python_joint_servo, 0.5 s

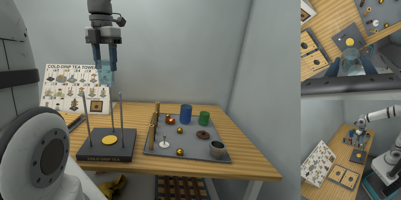R joints -39 -1 118 0 63 26, 353 237 329, 0 0 -100, 24 -97 0, 57. Torso joints 496. Base. Camera 67 -223 414, 69 62 -37, 67 -74 2
arm.servo_j([-0.684, -0.019, 2.061, -0.006, 1.099, 0.448])
arm.gripper.move(0.057)
torso.move(0.496)
base.move(0.000, 0.000, 0.000)

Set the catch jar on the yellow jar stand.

arm.servo_j([-0.708, -0.031, 2.077, -0.002, 1.094, 0.433])
arm.gripper.move(0.047)
